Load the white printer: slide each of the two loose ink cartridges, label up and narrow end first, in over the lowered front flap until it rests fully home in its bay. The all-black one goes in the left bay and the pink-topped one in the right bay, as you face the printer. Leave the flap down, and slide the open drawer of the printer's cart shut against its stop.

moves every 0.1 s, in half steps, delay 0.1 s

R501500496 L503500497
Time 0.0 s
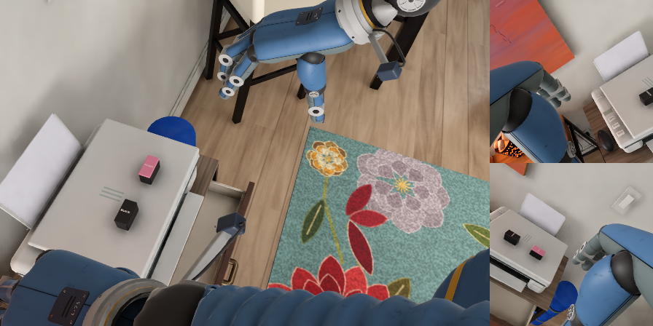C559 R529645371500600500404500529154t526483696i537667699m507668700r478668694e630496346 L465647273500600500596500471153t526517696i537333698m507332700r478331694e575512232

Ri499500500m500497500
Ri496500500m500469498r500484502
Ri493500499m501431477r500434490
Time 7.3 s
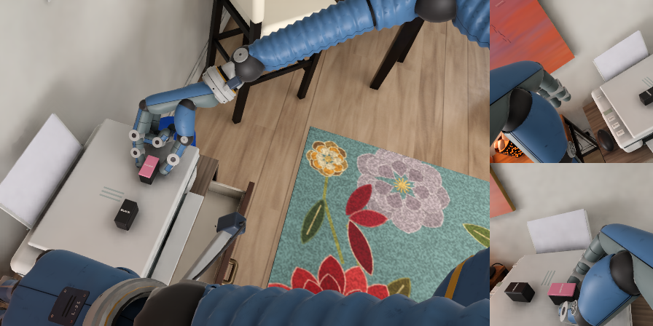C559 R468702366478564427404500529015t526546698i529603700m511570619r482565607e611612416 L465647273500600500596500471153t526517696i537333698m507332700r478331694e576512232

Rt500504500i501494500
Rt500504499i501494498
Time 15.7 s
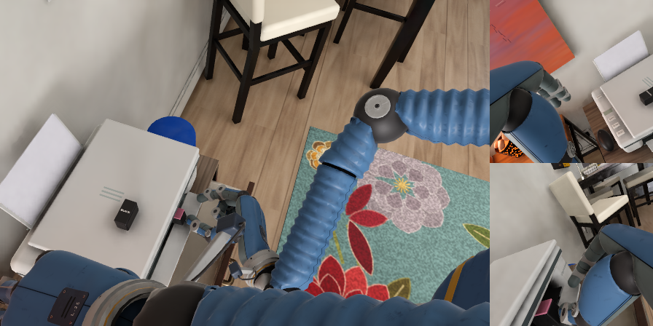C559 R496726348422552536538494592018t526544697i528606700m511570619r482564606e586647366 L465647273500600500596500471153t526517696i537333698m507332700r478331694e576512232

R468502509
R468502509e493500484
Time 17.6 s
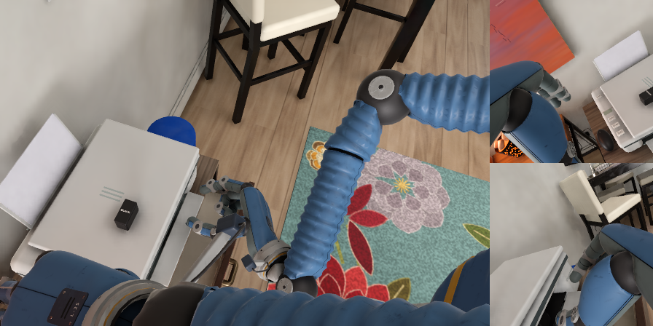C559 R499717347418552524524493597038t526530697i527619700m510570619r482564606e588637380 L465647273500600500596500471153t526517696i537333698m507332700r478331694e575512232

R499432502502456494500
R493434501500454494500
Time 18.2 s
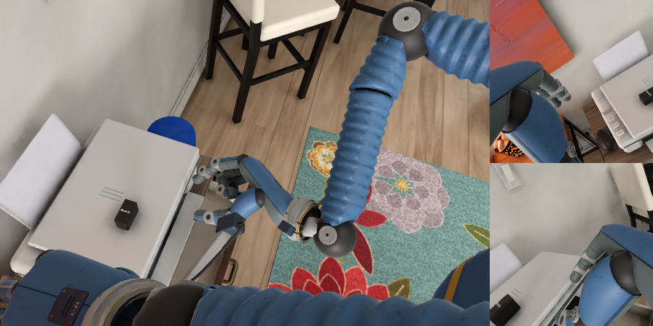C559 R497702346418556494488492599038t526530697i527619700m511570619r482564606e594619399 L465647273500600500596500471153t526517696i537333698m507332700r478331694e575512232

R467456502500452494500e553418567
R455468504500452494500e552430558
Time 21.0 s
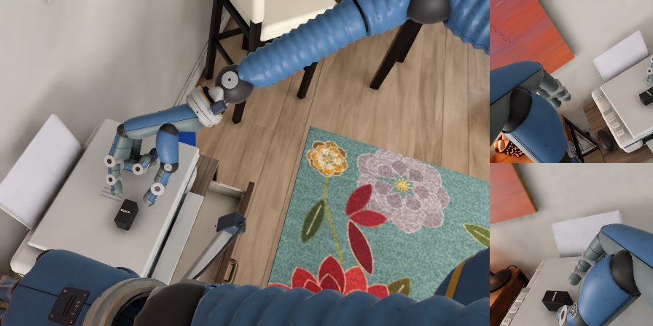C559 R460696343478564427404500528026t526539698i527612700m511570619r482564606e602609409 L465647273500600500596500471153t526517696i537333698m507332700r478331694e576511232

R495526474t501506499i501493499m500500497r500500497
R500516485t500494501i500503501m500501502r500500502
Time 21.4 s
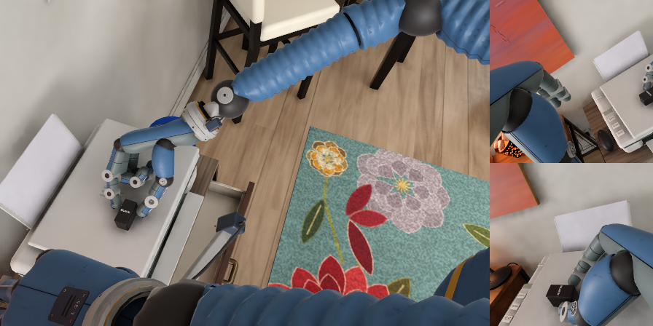C559 R459701338478564427404500529017t527545697i528606699m511570617r482565604e600613406 L465647274500600500596500471153t526517696i537333698m507332700r478331694e576511232

hold
hold
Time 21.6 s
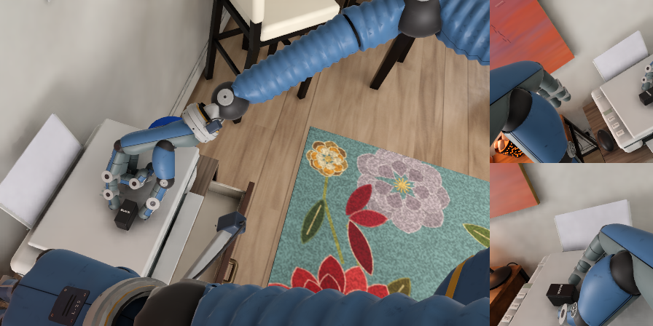C559 R459702338478564427404500529025t527540698i528611700m511570619r482565606e600613406 L465647274500600500596500471153t526517696i537333698m507332700r478331694e576511232

hold
Rt500505500i500496500
Rt500506500i500495500
hold
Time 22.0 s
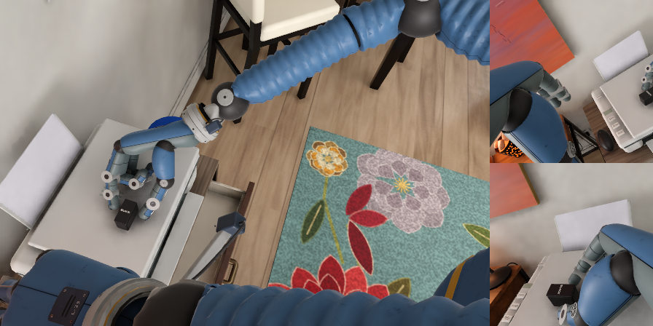C559 R459702338478564427404500529024t527541698i528610700m511570619r482565606e600613406 L465647274500600500596500471153t526517696i537333698m507332700r478331694e576511232

Rt500504500i501495500
Rt500503500i501495500
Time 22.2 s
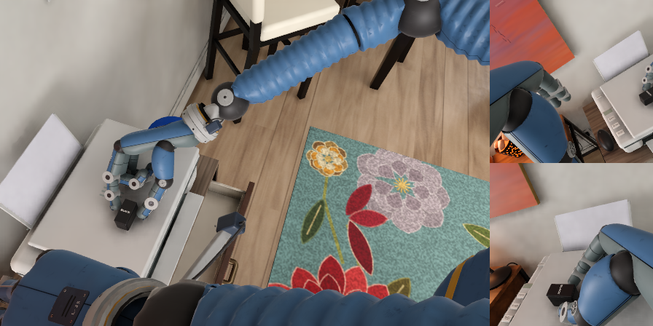C559 R459702338478564427404500529018t527545698i528607700m511570619r482565606e600613406 L465647274500600500596500471153t526517696i537333698m507332700r478331694e576511232

Rt500503500i501495500
Rt499503500i500495500
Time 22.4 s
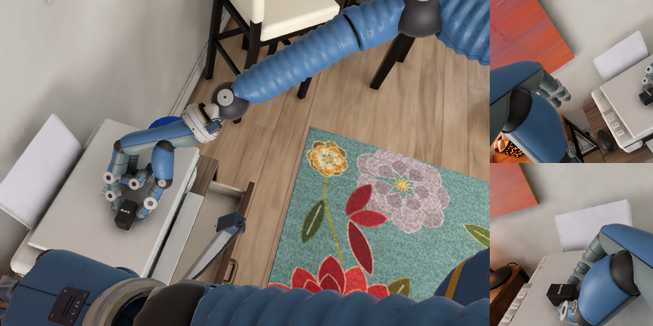C559 R459702338478564427404500529013t527547698i529603700m511570619r482565606e600613406 L465647274500600500596500471153t526517696i537333698m507332700r478331694e576511232

Rt499504500i500495500
Rt500499500i500499500
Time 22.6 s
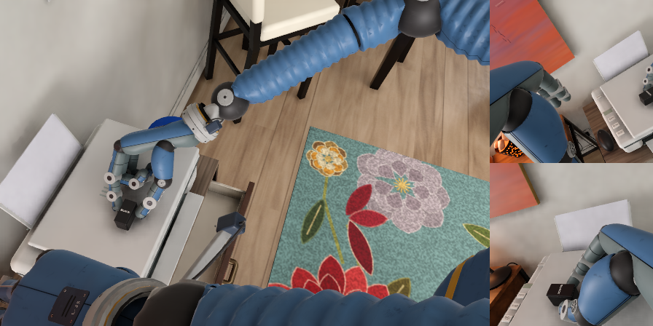C559 R459702338478564427404500529011t527549698i529600700m511570619r482565606e600613406 L465647274500600500596500471153t526517696i537333698m507332700r478331694e576511232

Rt501509497i501491497m500499498r500500498
Rt502519494i503481494m500499495r500500495
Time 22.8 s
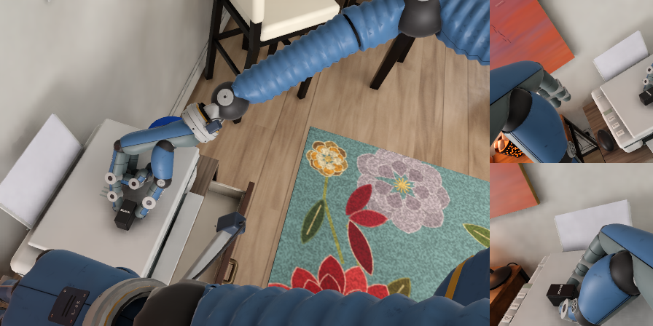C559 R459701338478564427404500529011t526548698i529600700m511570619r482565606e600613406 L465647274500600500596500471153t526517696i537333698m507332700r478331694e576511232

Rt503527491i504475491
Rm500500495r500500495
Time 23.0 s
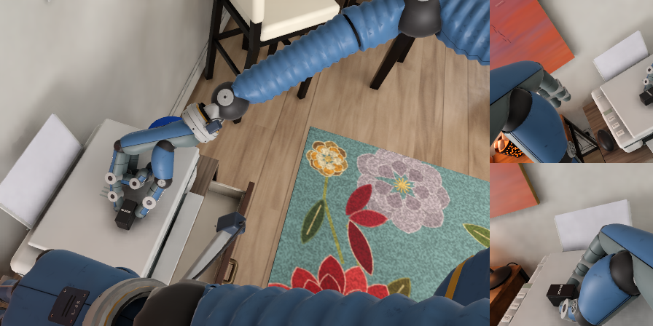C559 R459702338478564427404500529008t527550697i529598700m511570617r482565604e600613406 L465647274500600500596500471153t526517696i537333698m507332700r478331694e576511232

R503494497i504475491m500500495r500500495
R504484495500504500500m500500495r500501495
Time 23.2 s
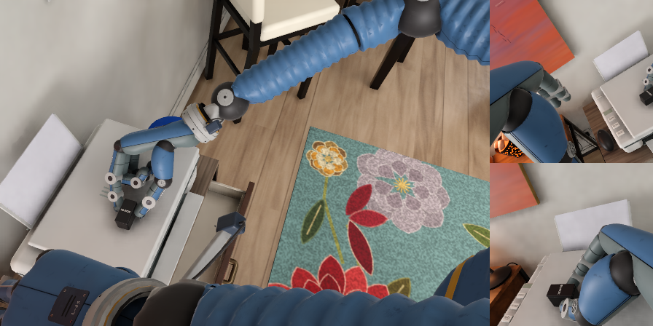C559 R459702338478564427404500529007t526551697i529598699m511570614r482565601e600613406 L465647274500600500596500471153t526517696i537333698m507332700r478331694e576511232

R513474490500512500500m500500495r500501496
R526466483500522500500m500500495r500501496
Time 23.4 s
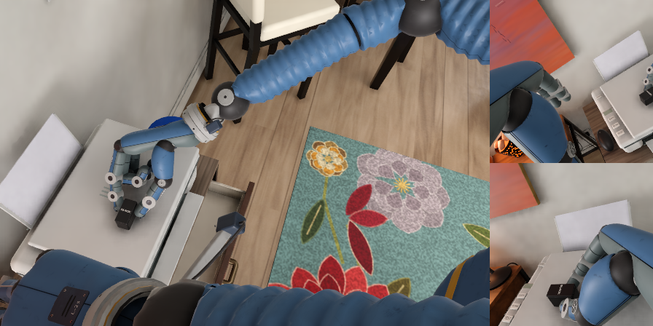C559 R459700338477564427405500530007t526551697i529598699m511570610r482565597e600610407 L465647274500600500596500471153t526517696i537333698m507332700r478331694e576511232

R543472474501532498500m500500495r500501496
R554480468501540498500m500500495r500501496
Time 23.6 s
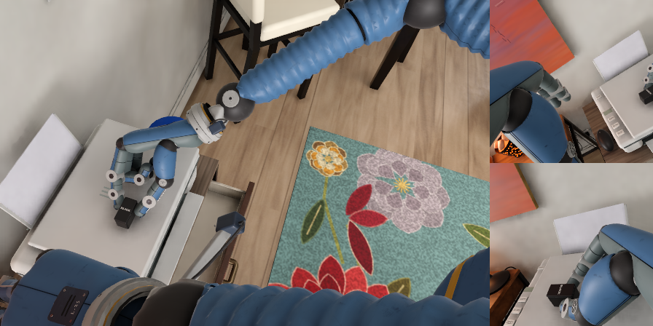C559 R461697337471564429407499537007t526551697i529598699m511570606r482566594e601603409 L465647274500600500596500471153t526517696i537333698m507332700r478331694e576511232

R564492465501544496500
R568502465501546496500m500502497r500502498 L501502496
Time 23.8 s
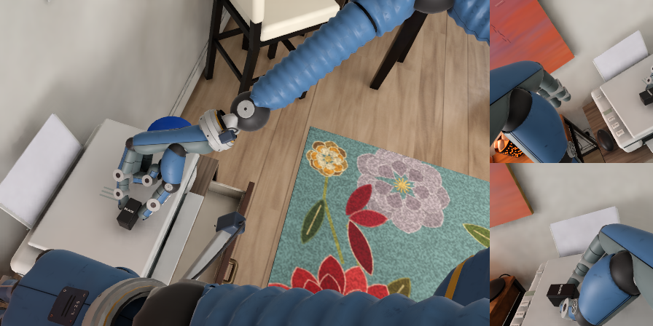C559 R465695335462564433413499549007t526551697i529598699m511570603r482567592e600596408 L465647273500600500596500471153t526517696i537333698m507332700r478331694e575511232

R569508463500546494500
R570510461500544494500
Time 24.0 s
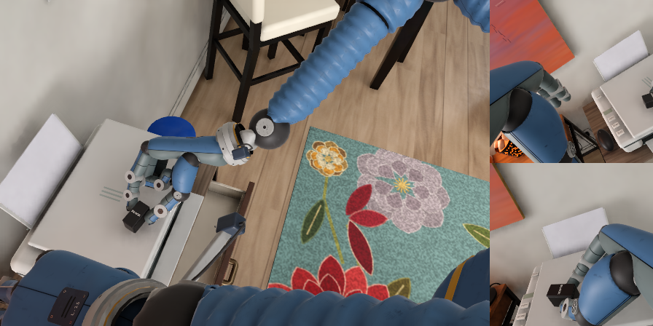C559 R468695333455564438419499558008t526551697i529598699m511571602r482567591e599593407 L465647273500600500596500471153t526517696i537333698m507332700r478331694e575511232

R568510459500544494500e463488459
R569510457502544494500
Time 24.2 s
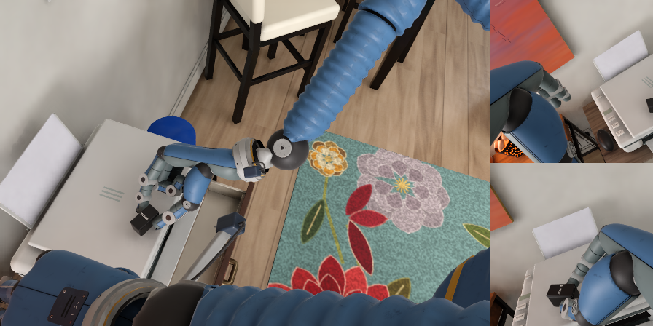C559 R475695330445564447430500572008t526551697i529598699m511572601r482569590e595591403 L465647274500600500596500471153t526517696i537333698m507332700r478331694e575512232

R567510456502544494500
R566510455501544496500
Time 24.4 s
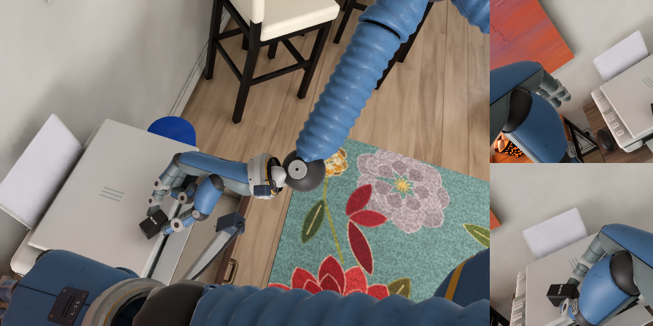C559 R479695328440565453438501579008t526551697i529598699m511572601r482569590e594591401 L465647273500600500596500471153t526517696i537333698m507332700r478331694e576512232

R560518458501546496500
R553528461501546496500
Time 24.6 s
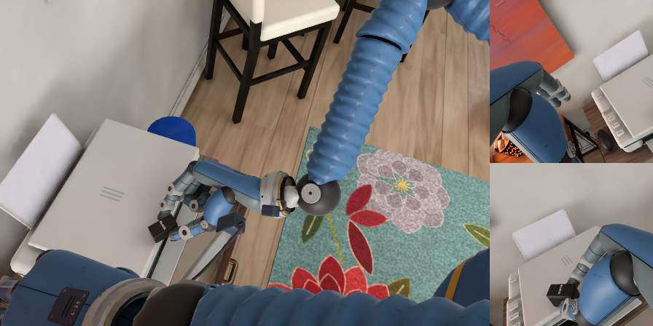C559 R484696326435566461449501586008t526551697i529598699m511572601r482569590e589592396 L465647273500600500596500471153t526517696i537333698m507332700r478331694e576512232

R545540464501548498500
R539550466501548498500
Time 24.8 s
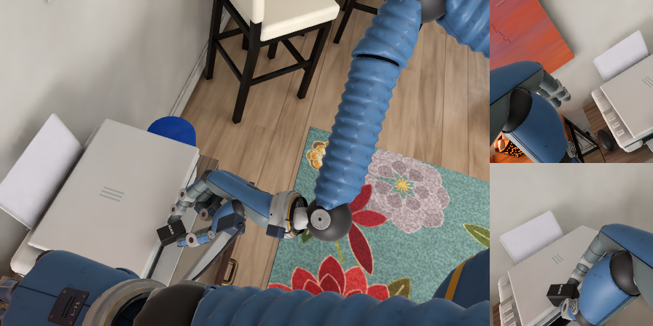C559 R489697323431566471461501592008t526551697i529598699m511572601r482569590e585595390 L465647273500600500596500471153t526517696i537333698m507332700r478331694e576512232

R532558470501548498500
R523562475501548498500
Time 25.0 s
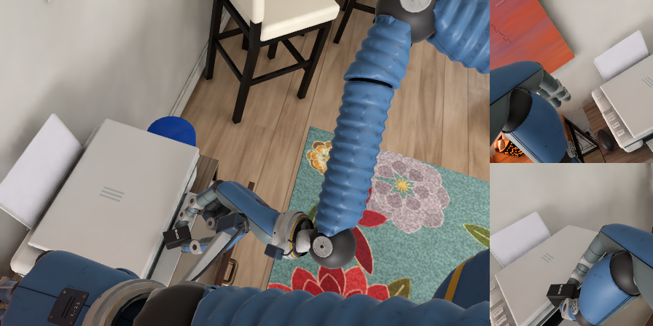C559 R492702321427567483478501598008t526551697i529598699m511572601r482569590e578604379 L465647273500600500596500471153t526517696i537333698m507332700r478331694e576512233

R513566479501548498500e471592406
R504570484501548498500
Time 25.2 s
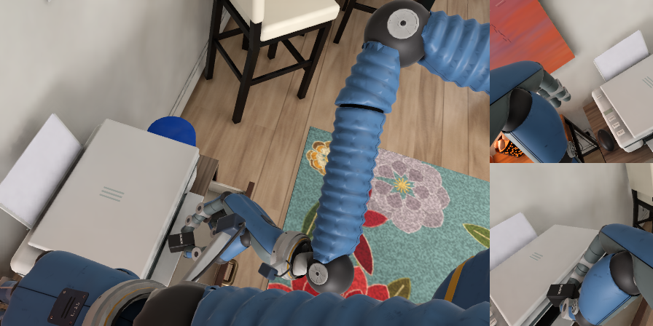C559 R494707320426567493492501600008t526551697i529598699m511572601r482569590e576612371 L465647273500600500596500471153t526517696i537333698m507332700r478331694e576512233

R498572488501548498500
R495568491501546498500
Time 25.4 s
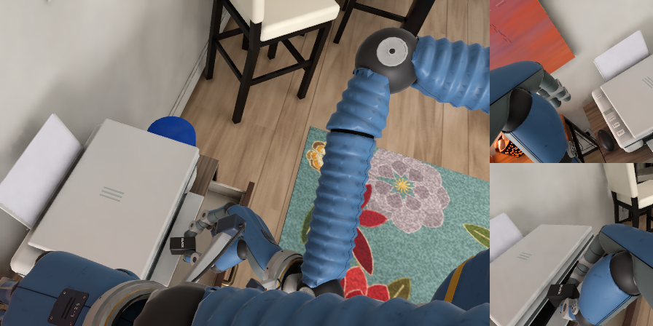C559 R494713319427568504506501600008t526551697i529598699m511572601r482569590e574620363 L465647273500600500596500471153t526517696i537333698m507332700r478331694e576512232

R497558492501538498500
R498542495500528500500
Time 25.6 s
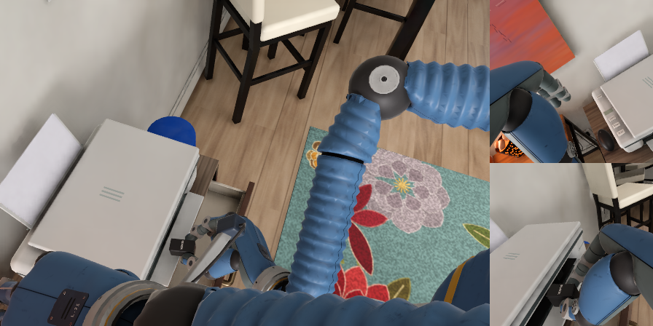C559 R493717319428568512517500599008t526551697i529598699m511572601r482569590e574623359 L465647273500600500596500471153t526517696i537333698m507332700r478331694e576512232

R501526496500516500500
hold
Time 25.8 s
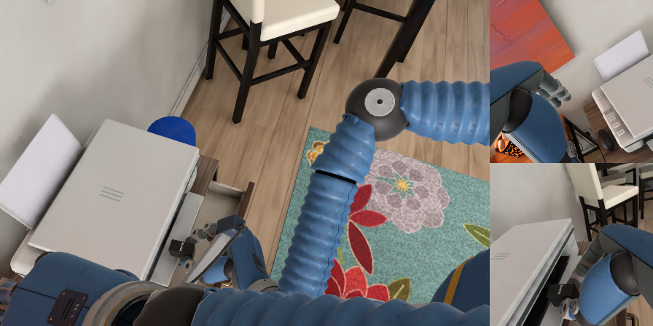C559 R493722319430568519526500596008t526551697i529598699m511572601r482569590e573628352 L465648273500600500596500471153t526517696i537333698m507332700r478331694e576512233

hold
hold
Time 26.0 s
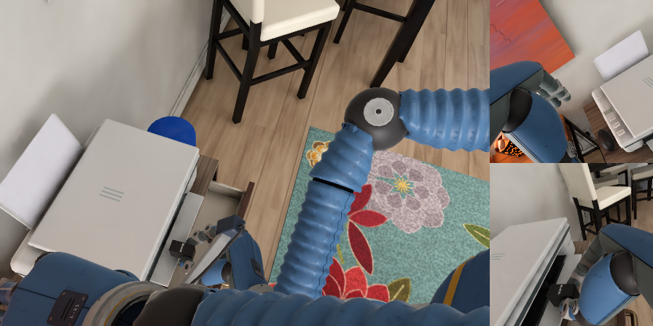C559 R493723319430568522530499596008t526551697i529598699m511572601r482569590e573630350 L465647273500600500596500471153t526517696i537333698m507332700r478331694e576512232

hold
hold
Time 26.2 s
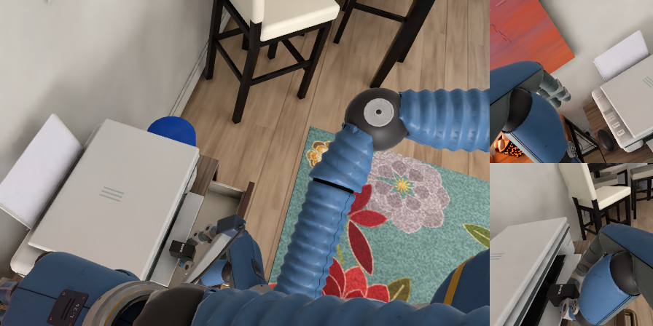C559 R493723319430568522529500596008t526551697i529598699m511572601r482569590e573630350 L465647273500600500596500471153t526517696i537333698m507332700r478331694e576512232

hold
R501500503
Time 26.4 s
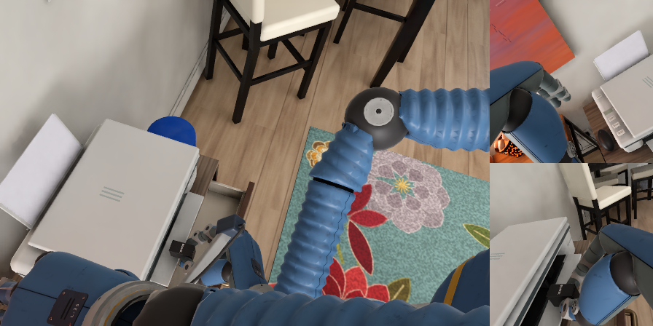C559 R493723319430568521529500596008t526551697i529598699m511572601r482569590e573630350 L465647273500600500596500471153t526517696i537333698m507332700r478331694e575512232

hold
hold
hold
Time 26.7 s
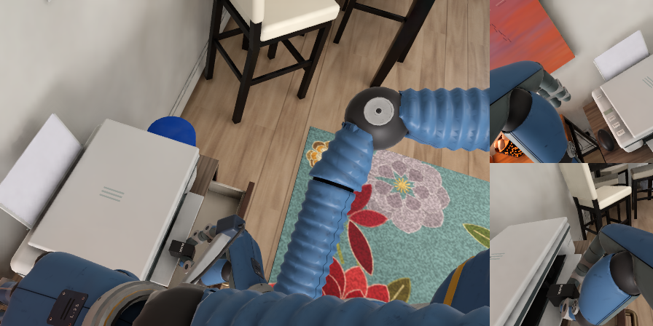C559 R493723319430568521529500596008t526551697i529598699m511572601r482569590e573629351 L465647273500600500596500471153t526517696i537333698m507332700r478331694e575512232

hold
R497502501500502500500
R493504501501504498500
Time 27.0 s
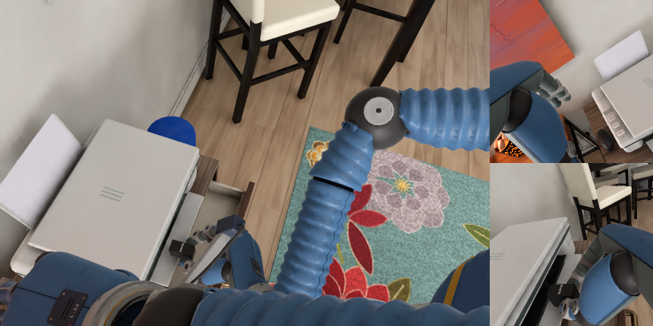C559 R493723319430568521529500596008t526551697i529598699m511572601r482569590e573629351 L465647273500600500596500471153t526517696i537333698m507332700r478331694e575512232

R487506501500508496500
R483506504500508496500
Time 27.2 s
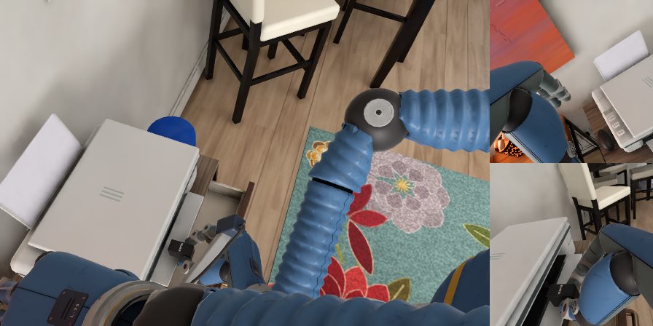C559 R491724319431569523531499595008t526551697i529598699m511572601r482569590e573630349 L465647273500600500596500471153t526517696i537333698m507332700r478331694e575512232

R479506504500508496500
R475504507
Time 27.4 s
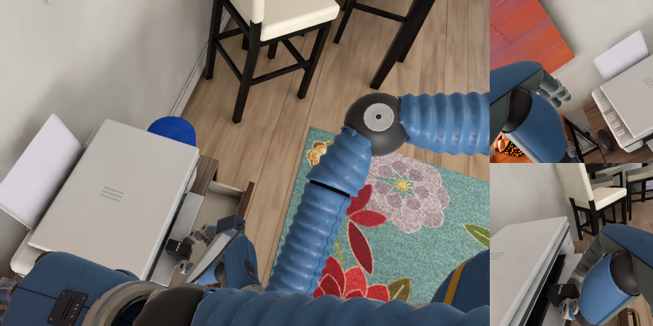C559 R490724320433570524533499594008t526551697i529598699m511572601r482569590e573630348 L465647273500600500596500471153t526517696i537333698m507332700r478331694e576512232

R473502508
R470500511499500497500
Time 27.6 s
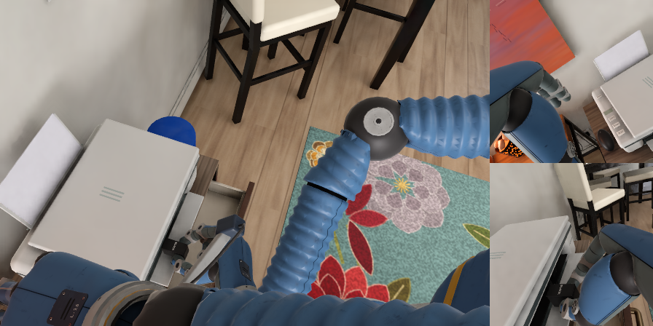C559 R487724321434571526535498594008t526551697i529598699m511572601r482569590e573630345 L465648273500600500596500471153t526517696i537333698m507332700r478331694e576512232

R465500512
R465500512
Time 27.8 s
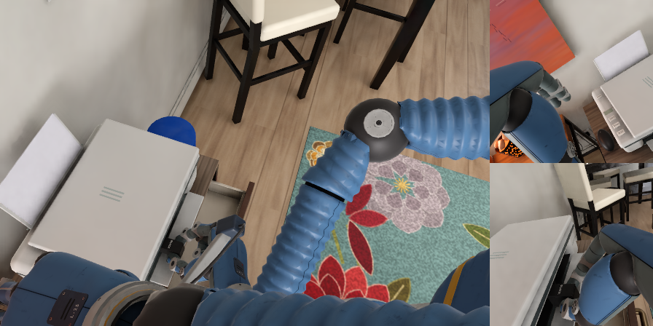C559 R485724321435571526535498594008t526551697i529598699m511572601r482569590e572630345 L465647273500600500596500471153t526517696i537333698m507332700r478331694e576512232

R470500511499500497500
R477500508
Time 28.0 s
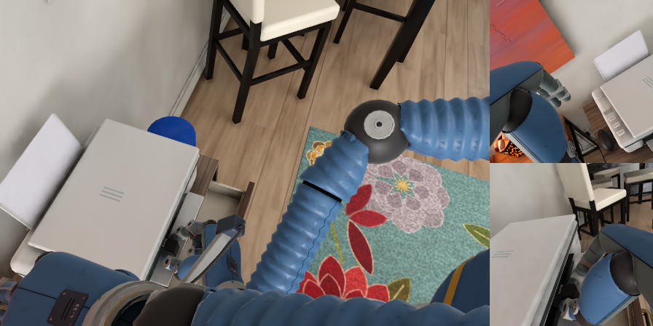C559 R481725323435572525535498594008t526551697i529598699m511572601r482569590e572630343 L465648273500600500596500471153t526517696i537333698m507332700r478331694e576512232

R487500506
hold
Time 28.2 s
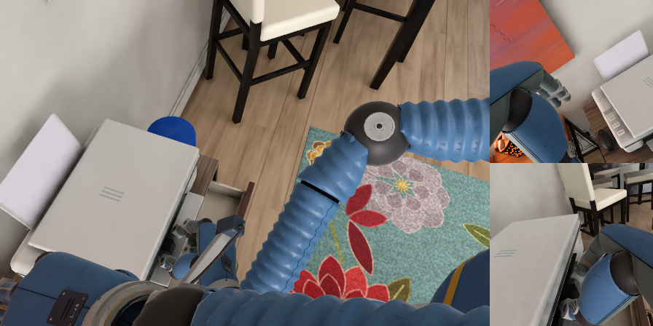C559 R480725323436573525535498594008t526551697i529598699m511572601r482569590e572630343 L465648273500600500596500471153t526517696i537333698m507332700r478331694e576512232

Rt504525493
R502500501499498502500
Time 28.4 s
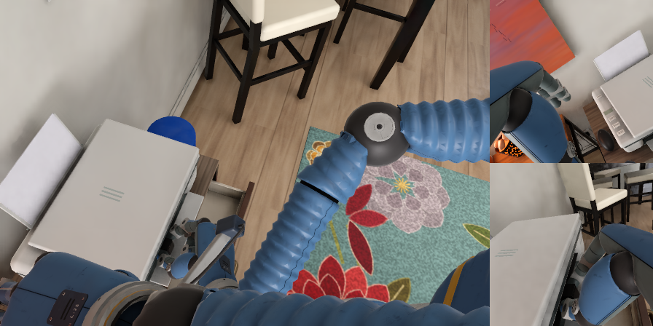C559 R479725323436573525535498594008t526551697i529598699m511572601r482569590e572630343 L465647273500600500596500471153t526517696i537333698m507332700r478331694e576512232

hold
hold
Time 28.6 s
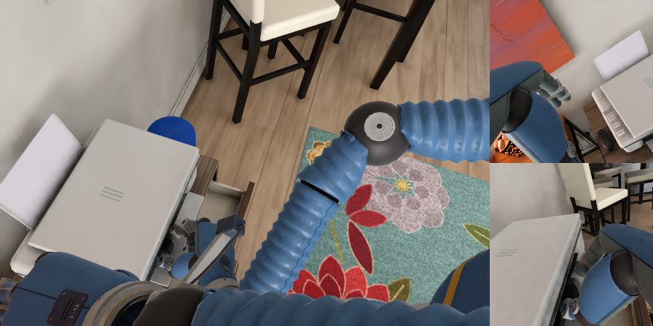C559 R479725323436572525535498594008t526551697i529598699m511572601r482569590e572630343 L465647273500600500596500471153t526517696i537333698m507332700r478331694e576512232

hold
Rt502513497i502487496
Rt500500499i500499500
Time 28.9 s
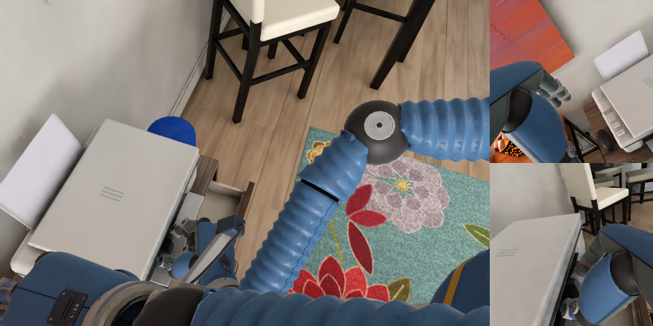C559 R479725323435572525534499594008t526551697i529598699m511572601r482569590e572630343 L465647273500600500596500471153t526517696i537333698m507332700r478331694e576512232

Rt500499500i500502500
Rt500498500i500503500
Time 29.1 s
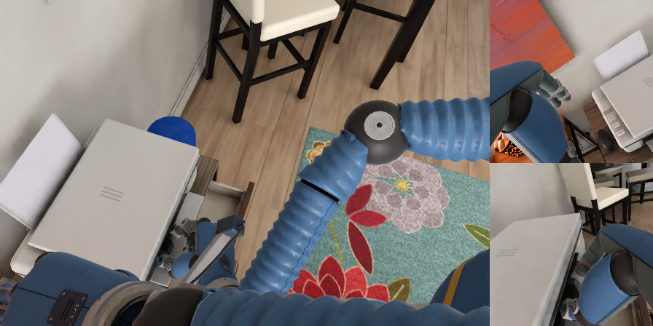C559 R479725323435572525534499594011t526549697i529599700m511572601r482569590e572630343 L465647273500600500596500471153t526517696i537333698m507332700r478331694e576512232

Rt500497500i499503500
Ri499503500
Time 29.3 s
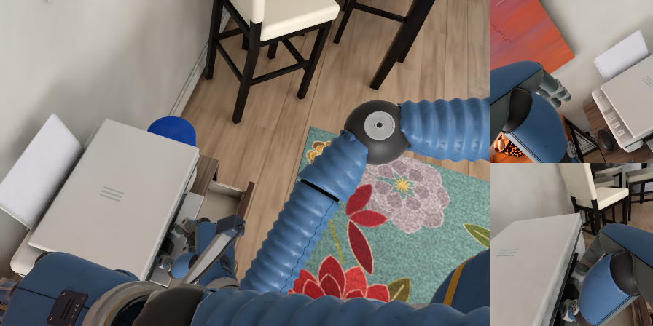C559 R479725323435572525534499594012t526549697i529601700m511572601r482569590e572630343 L465647273500600500596500471153t526517696i537333698m507332700r478331694e576512232

Rm500499503r500499502
Rt501498500i500502500m500500503r500498508
